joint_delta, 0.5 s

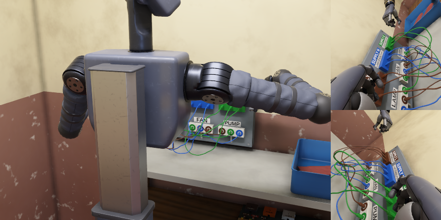R joints 50 66 -49 100 116 -51 -65, 545 -241 241, 32 27 -91, 20 92 34, 31, tips 16 15 109, 16 79 109, 6 43 74, -10 40 66, -21 39 59. L joints 26 31 2 111 -103 87 132, 523 212 255, 34 -24 -91, -27 90 -34, 32, tips 16 -15 108, 16 -79 109, 7 -44 74, -10 -40 66, -21 -39 60. Torso joints 762. Base. Camera -971 -456 673, 90 34 -28, 35 -94 -2

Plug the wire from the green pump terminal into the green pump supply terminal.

R437653511654483644615501t500500500i500500500m500500500r500500499l500500500 L501500499500499500501501t500500500i500500500m500500500r500500499l500500500 B500500500
